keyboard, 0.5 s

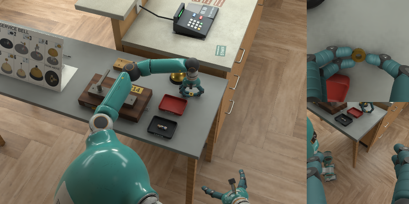R 199 1249 599, -19 56 81, 95 -11 30, 126, tips 0 -75 146, 12 74 147, -12 74 147. L 128 1521 1233, 1 100 0, 99 -1 -14, 19, tips 0 21 130, 12 -17 131, -12 -12 131. Base. Camera 1520, -4 79 62, 100 5 0

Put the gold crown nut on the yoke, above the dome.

L> a2 r10 w3 q1 x17 thumb 0 -4 -2 index 0 3 -1 middle 0 0 -1
